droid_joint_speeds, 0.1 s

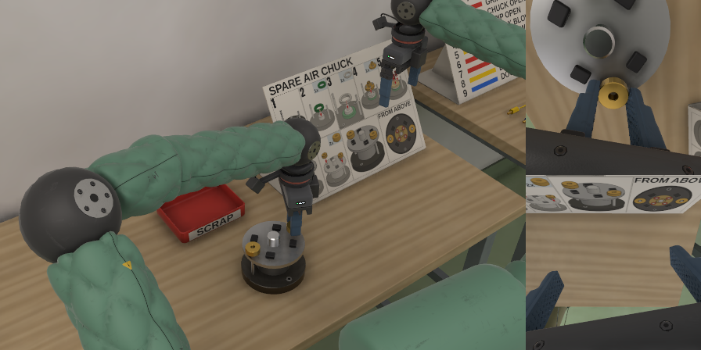R joints 18 110 1 103 113 -104 13, 531 -681 245, 0 0 -100, 0 -100 0, 110. L joints 131 -3 -107 101 130 -68 140, 523 -302 106, 0 0 -100, 77 -64 0, 28. Torso joints 447. Camera -40 418 986, 52 -57 -64, -75 -67 -1

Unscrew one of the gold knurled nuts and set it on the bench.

[-0.03, 0.01, 0.02, 0.00, 0.00, 0.01, 0.00, 0.00, -0.24, 0.06, 0.20, -0.02, -0.25, -0.23, -0.96, 0.61, 0.002]
